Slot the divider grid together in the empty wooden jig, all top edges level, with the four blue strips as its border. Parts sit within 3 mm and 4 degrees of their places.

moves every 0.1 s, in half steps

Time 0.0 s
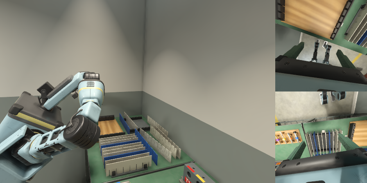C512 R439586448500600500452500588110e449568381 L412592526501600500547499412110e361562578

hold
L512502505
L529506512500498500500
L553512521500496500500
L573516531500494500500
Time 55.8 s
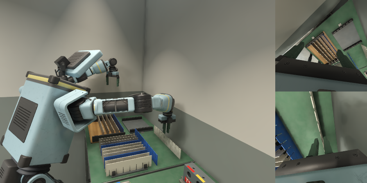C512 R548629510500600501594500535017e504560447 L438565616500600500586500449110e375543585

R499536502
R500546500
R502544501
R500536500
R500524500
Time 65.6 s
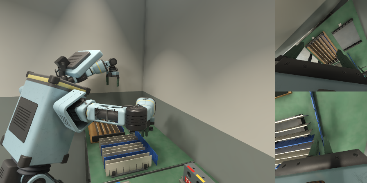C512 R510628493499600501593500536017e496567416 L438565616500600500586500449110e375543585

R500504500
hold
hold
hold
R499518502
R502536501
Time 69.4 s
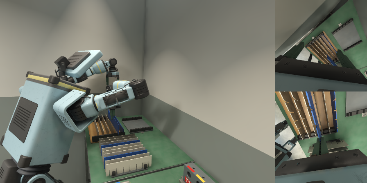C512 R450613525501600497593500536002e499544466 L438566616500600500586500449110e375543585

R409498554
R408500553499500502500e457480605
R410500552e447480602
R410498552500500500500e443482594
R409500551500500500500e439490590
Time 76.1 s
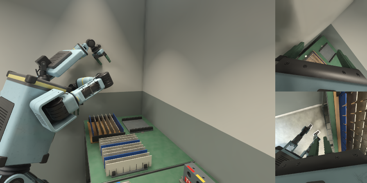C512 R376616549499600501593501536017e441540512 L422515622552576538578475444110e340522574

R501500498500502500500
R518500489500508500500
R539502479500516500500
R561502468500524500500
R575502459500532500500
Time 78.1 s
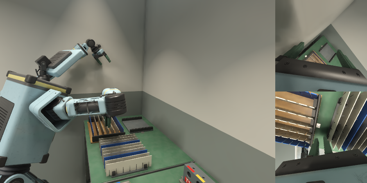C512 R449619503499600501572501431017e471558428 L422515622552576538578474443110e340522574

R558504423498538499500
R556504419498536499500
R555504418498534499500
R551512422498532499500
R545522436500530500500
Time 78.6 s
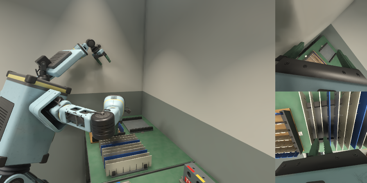C512 R465620481500600501545501411017e461573404 L422515622552576538578474443110e340522574

R529530459500520500500
R514532480497508500500
R505520494497502500500
R501508498
R500502500
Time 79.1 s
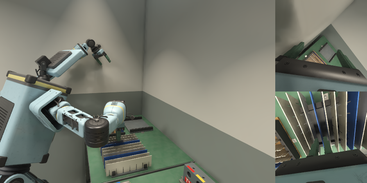C512 R469626476499600500536500407017e457577399 L422515622552576538579474444110e340522574

hold
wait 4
R502500501
hold
hold
hold
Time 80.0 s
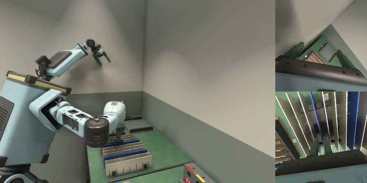C512 R469626476500600500536500407017e457577399 L422515622552576538578474444110e340522574

R500516500501500498500
R500534500
R500542500
R500540500
R500530500500502500500
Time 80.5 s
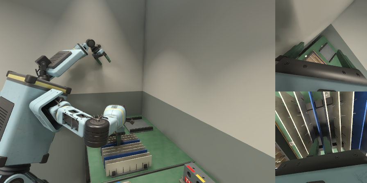C512 R469634476500600501536501407017e457577399 L422515622552576538578474444110e340522574

R500520500
R500512500
hold
hold
hold
R500498500500500500483
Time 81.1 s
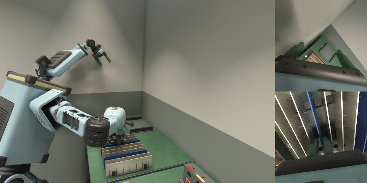C512 R469637476500600501536501407017e457577399 L422515622552576538578474444110e340522574

hold
R500500500
hold
R499492502
R499474502
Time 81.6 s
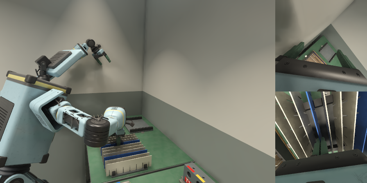C512 R469637476500600500536500407001e457577399 L422515622552576538578475444110e340522574

R500450503
R500426503
R495412509
R490410521
R481428544
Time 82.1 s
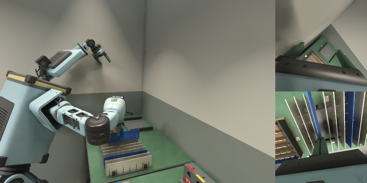C512 R468617478500600501536501407001e459574401 L422515622552576538578474444110e340522574

R470456572
R460482590
R456496597e543440592
R455500598e536436602
R454498600
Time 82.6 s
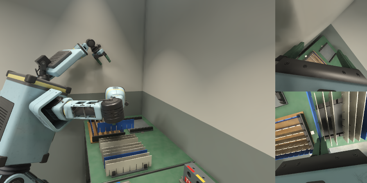C512 R457611501500600500536500407001e471559424 L422514622552576538578475444110e340522574

R455500598
R457498600
R457500600e504462612
R454500600e496466612
R454500600e487474613
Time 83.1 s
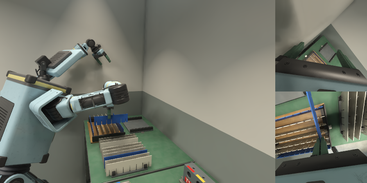C512 R444611527500600500536500407001e473548455 L422515622552576538578475443110e340522574

R455500598e481482608
R455500598e474488607
R455498598e469490600
R455500598
R455500598
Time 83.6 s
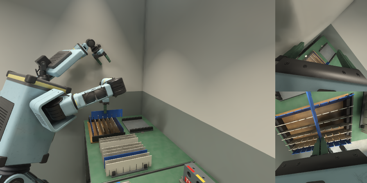C512 R431611554499600500536500407001e465545484 L422514622552576538578475443110e340522574

R455502598
R457500600
R457498600
R456498597
R458504595
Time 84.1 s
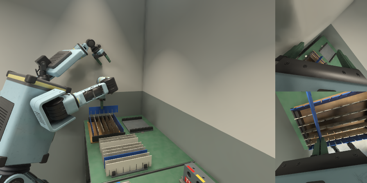C512 R418611581499600500536500407001e448548509 L422515622552577538579475444110e340522574

R460516590
R471526567
R486532538
R497528516
R502516504
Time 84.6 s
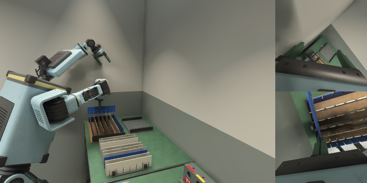C512 R411618596499600500536500407001e435555522 L422515622552576538579474444110e340522574

R502506501
hold
hold
hold
hold
R500514500
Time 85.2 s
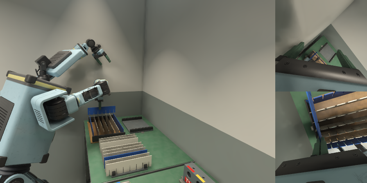C512 R411619596499600500536501407001e435556522 L422515622552576538578474444110e340522574

R500532500
R500544500
R500544500
R500544500
R500544500
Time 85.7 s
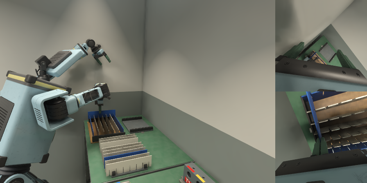C512 R411629596499600500536501407001e435561523 L422515622552576538578474444110e340522574

R500540500
R500536500
R500526500
R500516500
R500508500
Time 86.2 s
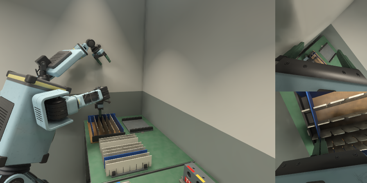C512 R411637596499600500536501407001e435566523 L422515622552576538578474444110e340522574

hold
hold
R500500500500500500516
hold
hold
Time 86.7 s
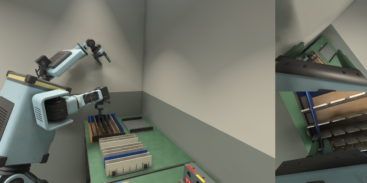C512 R411638596499600500536501407017e435566523 L422515622552576538578474444110e340522574

hold
R500496500
R500476500
R501450498e501462496
R506430487e513448485
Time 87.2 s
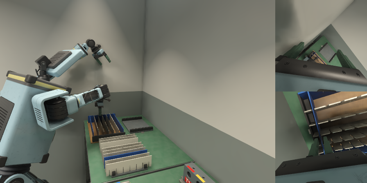C512 R411630595499600501536501407017e435562523 L422515622552576538579474444110e340522574

R513422472e529450472
R527442444e554458452
R538468419e570460434
R545490404e577470419
R548498401
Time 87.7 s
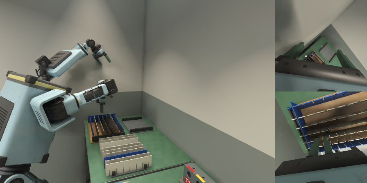C512 R421620577499600501536501407017e450551509 L422515622552576538578474444110e340522574

R549502400
R547500398
R546500400
R546502400
R547502398
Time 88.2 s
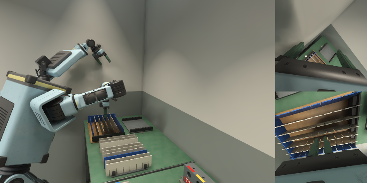C512 R434620550500600501536501407017e466549483 L422515622552576538578474444110e340522574

R549502400e533502397
R548500401e527504392
R546500400e521510386
R546500400e514518385
R546502400e505524386
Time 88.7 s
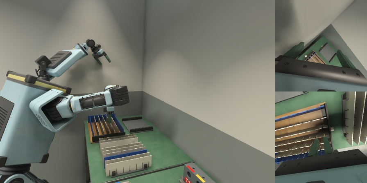C512 R448620523500600501536501407017e474551453 L422515622552576538578474443110e340522574

R548502401e497528384
R546502400
R544508406
R540520416
R527530444
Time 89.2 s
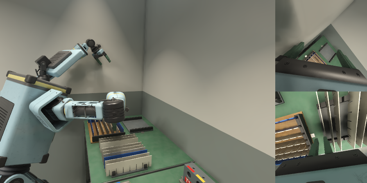C512 R460623499500600501536501407017e471562423 L422515622552576538578474443110e340522574

R512532474
R504522493
R501510498
hold
hold
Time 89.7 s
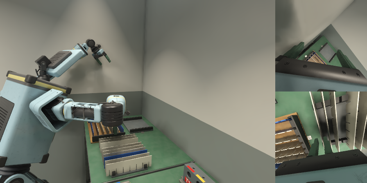C512 R461627497500600501536501407017e469565419 L422515622552576538578474444110e340522574

R501516498
R501532498
R500540500
R500540500
R500532500
